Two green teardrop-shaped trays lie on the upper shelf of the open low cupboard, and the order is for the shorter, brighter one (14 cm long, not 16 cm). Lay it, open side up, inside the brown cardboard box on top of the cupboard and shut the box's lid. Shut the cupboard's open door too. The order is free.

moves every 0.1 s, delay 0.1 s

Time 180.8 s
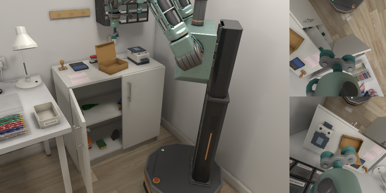C530 R491580692500600500481500402040e531514631 L459596585500600501481501402040e503519525

hold
Re504498501
Re511494502
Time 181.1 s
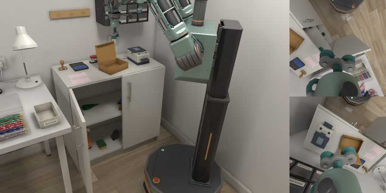C530 R491580692500600500481500402040e532513631 L459596585500600501481501402040e503519525

Re516492504
Re516492504
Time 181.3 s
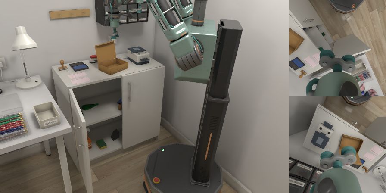C530 R491580692500600500481500402040e535512632 L459596585500600501481501402040e502519525

R499502497501499500500 L499499498
R495506492501498501500e502498493 L496499494500499500500
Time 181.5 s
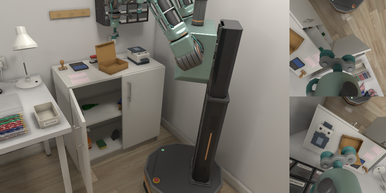C530 R491580692500600501481500402040e537511632 L459596585500600501481501402040e502519525

R489512484502496502500 L490500488500498500500
R483519475503493503500 L484500481501496500500
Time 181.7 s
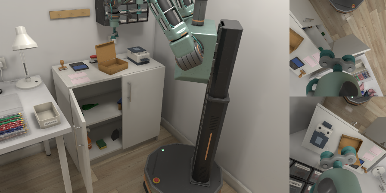C530 R490582691499600501483501401040e537511631 L458596584500600501482501402040e502519524

R478525467504490504500 L479499476501495499500
R475528463505489504500 L477499473501495499500
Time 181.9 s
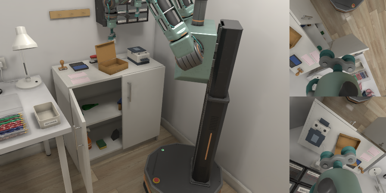C530 R486587685496600503489503401040e535511626 L455596580500600501485501401040e501519522

R475529463505489505500e488510469 L477499472500495500500
R475530464504489505500e493507475 L478499472500495500500
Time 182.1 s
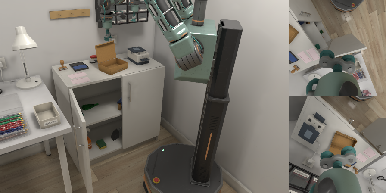C530 R479595675492599508499508400040e530515616 L448596572501600502489502401040e500519518

R476529464504489505500e499503483 L478498473501494500500
R476529464505489505500e501501489 L478498474501494500500
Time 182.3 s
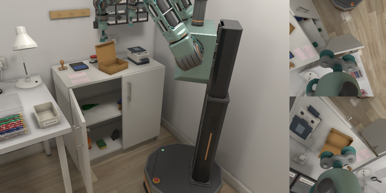C530 R475599669489599509505510401040e529515614 L445595568501600502492502400040e499520516

R476529463505489505500e501500495 L478499474500495499500
R475529463504489504500e498501500 L478499475500496499500
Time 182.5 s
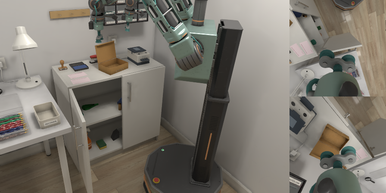C530 R469607659484598512514515402040e530516611 L439595561501600503498503400040e497521513

R475529463504489504500e495503503 L482499480500496500500
R475530464505489505500e492505504 L488499486500497501500
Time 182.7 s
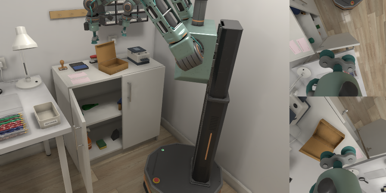C530 R465612654481597513520517403040e529516611 L436595557502600503500503400040e496521512

R476529464505489505500e489507506 L494499492500498500500
R476529463504489505500e485509508
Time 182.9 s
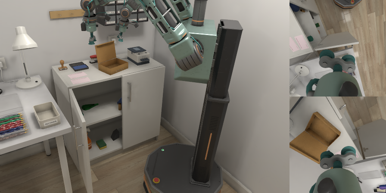C530 R458620644476596516528523407040e526518613 L433595554501600503502503400040e495522511

R476528464504489505500e482511509
R476527466504490505500e480514510
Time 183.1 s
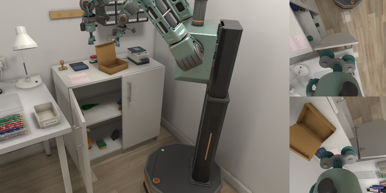C530 R453626636471594516535526410040e522520614 L433595554502600503502503400040e495522511

R481523472504491504500e482513511
R487516481503494503500e486511509 L500500500
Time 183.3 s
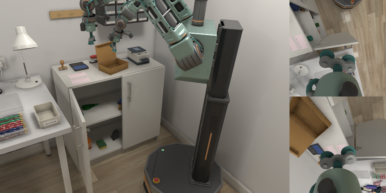C530 R449630631468593517539529413040e520522616 L433595554502600503502503400040e495522511

R493508489501497502500e492506507
hold
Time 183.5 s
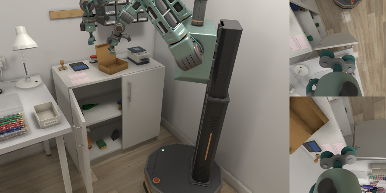C530 R447633627466592517542531415040e516525618 L433595554502600503502503400040e495522511

hold
hold
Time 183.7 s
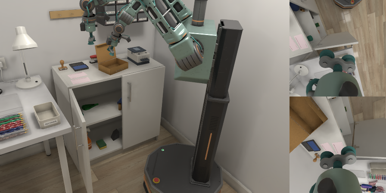C530 R447633627465592517542531415040e516525618 L433595554502600503502503400040e495522511

R500500500
R500501500 L500501500
R500503500 L500503500
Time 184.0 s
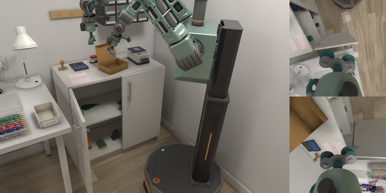C530 R447633627465592517542531415040e516525618 L433595554502600503502503400040e495522511

R500506500e500506500 L500506500e500506500
R500510500e501511500 L500510500e501511500
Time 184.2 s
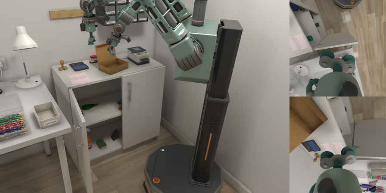C530 R447634627465592517542531415040e516525618 L433595554502600503502503400040e495522511

R500513500e501514500 L500513500e501515500
R500515500e501516500 L500515500e500516500
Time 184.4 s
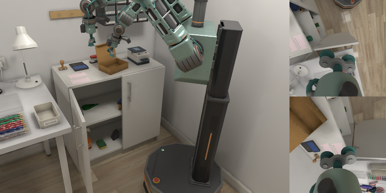C530 R447637627465592517542531415040e516529618 L433598554502600503502503400040e495526511

R500519500e500519500 L500519500e500519500
R500522500e499522500 L500522500e500521500
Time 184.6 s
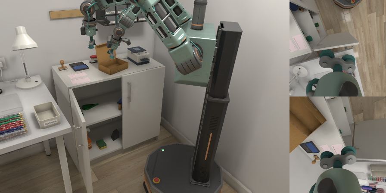C530 R447640627465592517542531415040e516533618 L433602554502600503502503400040e495530511

R500525500e498523500 L500525500e499522499
R500526500e497524500 L500526500e498523498
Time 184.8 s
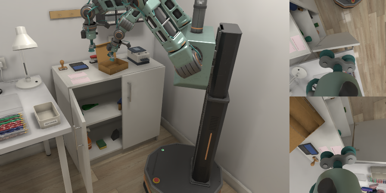C530 R447645627465592517542531415040e515538618 L433607554502600503502503400040e495534510

R501524500e498523500 L500524500e498522499
R500521500e500521500 L500521500e500521500
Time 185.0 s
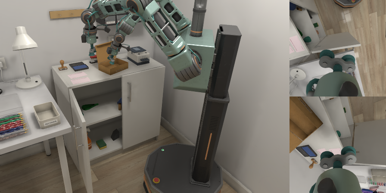C530 R447650627465592517542531415040e515541618 L433611554502600503502503400040e495537510

R500520500e501521500 L501520500e501521500
R500520500e501521500 L501520500e501522500
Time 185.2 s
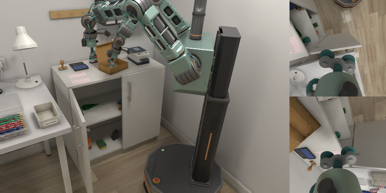C530 R446655627465592517542531415040e515547618 L433617554502600503502503400040e495544510

R500521500e501521500 L500521500e500522500
R500521500e500521500 L500521500e500521500
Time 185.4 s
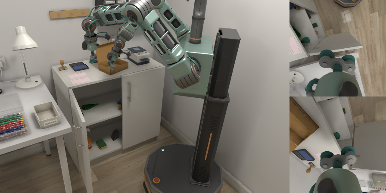C530 R447660627465592517542531415040e515552618 L433621554502600503502503400040e495548510

R500522500e500521500 L500522500e500521500
R501521500e500521500 L500521500e500521500
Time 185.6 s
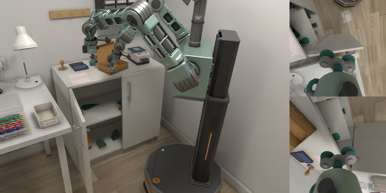C530 R446665627465592517542531415040e515557618 L433626554502600503502503400040e495553510

R501521500e500521500 L500522500e500521500
R500520500e500521500 L500521500e500521500
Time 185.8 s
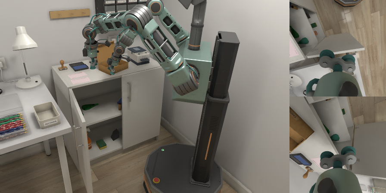C530 R447668627465592517542531415040e515559618 L433629554502600503502503400040e495555510

R500520500e500521500 L500520500e500521500
R500520500e500521500 L500520500e500521500
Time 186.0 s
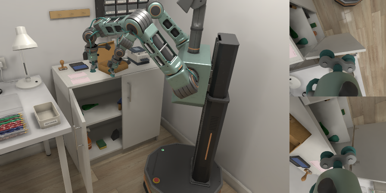C530 R447673627465592517542531415040e515565618 L433635554502600503502503400040e495562510

R500520500e500520500 L501520500e500520500
R500520500e500520500 L501520500e500520500
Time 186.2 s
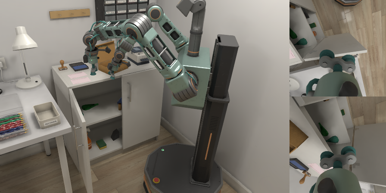C530 R447677627465592517542531415040e515568618 L433638554502600503502503400040e495564510

R500520500e500520500 L500519500e500520500
R500520500e500520500 L500520500e500520500
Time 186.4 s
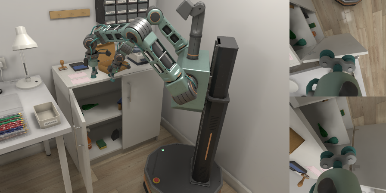C530 R447682627465592517542531415040e515574618 L433643554502600503502503400040e495570510

R500520500e500520500 L500520500e500520500
R500520500e500520500 L500520500e500520500
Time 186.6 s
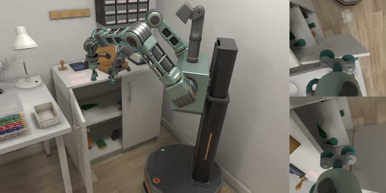C530 R447685627465592517542531415040e515576618 L433647554502600503502503400040e495572510

R500520500e500520500 L500520500e500520500
R500520500e500520500 L500520500e500520500
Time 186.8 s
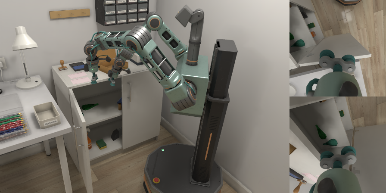C530 R447690627465592517542531415040e515580618 L433651554502600503502503400040e495577510

R500520500e500520500 L500520500e500520500
R500520500e501520500 L500519500e500520500
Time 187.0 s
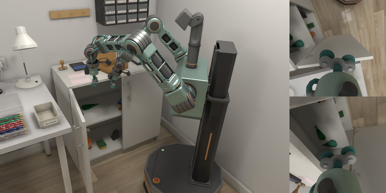C530 R447694627465592517542531415040e515585618 L433655554502600503502503400040e495581510

R500519500e501520500 L500519500e501520500
R500520500e501520500 L500520500e500521500
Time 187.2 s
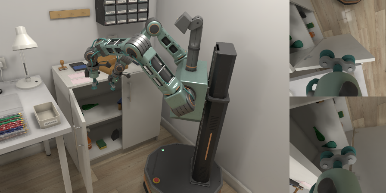C530 R447699627465592517542531415040e515591618 L433660554502600503502503400040e495587510

R501521500e500521500 L501522500e500521499
R501520500e501521500 L500521500e500521500
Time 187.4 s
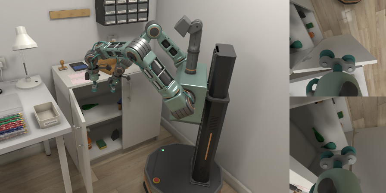C530 R447702627465592517542531415040e515593618 L433664554502600503502503400040e495590510

R500521500e500521500 L500521500e500521500
R500522500e499522500 L500521500e500521500
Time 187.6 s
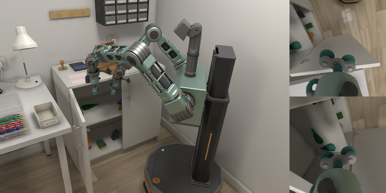C530 R447707627465592517542531415040e515598618 L433668554502600503502503400040e495594510

R500521500e500521500 L500520500e500521500
R500520500e501521500 L500520500e500521500
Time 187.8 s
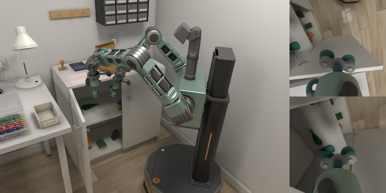C530 R447712627465592517542531415040e515602618 L433673554502600503502503400040e495599510

R500520500e501521500 L501521500e500521500
R500521500e500521500 L500522500e500521500
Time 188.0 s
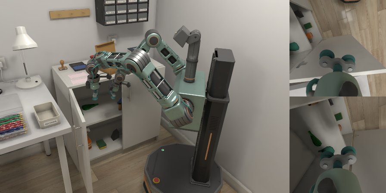C530 R447717627465592517542531415040e515609618 L433678554502600503502503400040e495605510

R500521500e500521500 L500521500e500521500
R500521500e500521500 L500521500e500521500
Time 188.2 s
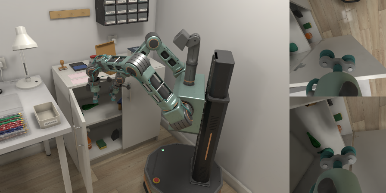C530 R447721627465592517542531415040e515613618 L433683554502600503502503400040e495610510

R500520500e500521500 L500520500e500521500
R500519500e501520500 L500518500e501520500
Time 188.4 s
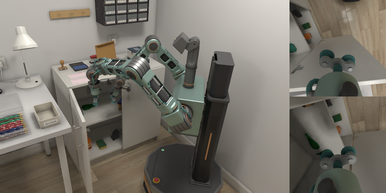C530 R447726627465592517542531415040e515618618 L433687554502600503502503400040e495614510

R500516500e503518500 L500516500e502519501
R500513500e503515500 L500513500e502516501
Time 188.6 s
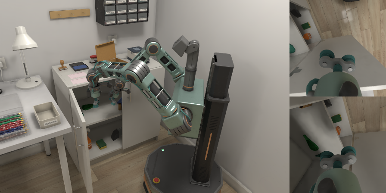C530 R447729627465592517542531415040e515620618 L433690554502600503502503400040e495616510

R501509500e502511500 L500509500e501511500
R500506500e501506500 L501505500e500506500
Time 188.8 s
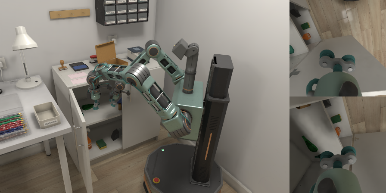C530 R447732627465592517542531415040e516624618 L433694554502600503502503400040e495621511

R500503500
L500501500
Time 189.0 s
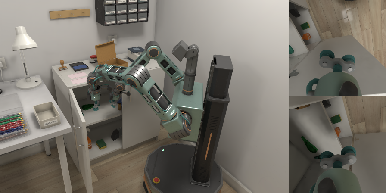C530 R447733627465592517542531415040e516625618 L433694554502600503502503400040e495621511

hold
hold
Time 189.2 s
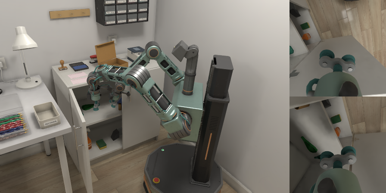C530 R447733627465592517542531415040e516625618 L433694554502600503502503400040e495622511

hold
R494502505502499501500
R486505511505498502500
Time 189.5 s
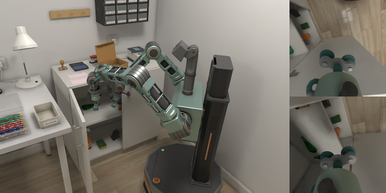C530 R446733627465592517542532415040e516625618 L433694554502600503502503400040e495622511

R475509519509498504500e482517504
R465513526513497505500e476525504
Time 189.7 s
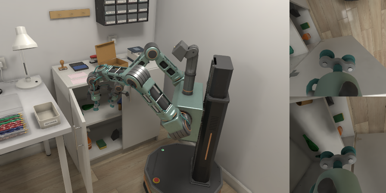C530 R443734630463591521543536417040e514627618 L433694554502600503502503400040e495622511

R459515531514496506500e473531504
R456516532515496507500e472536503
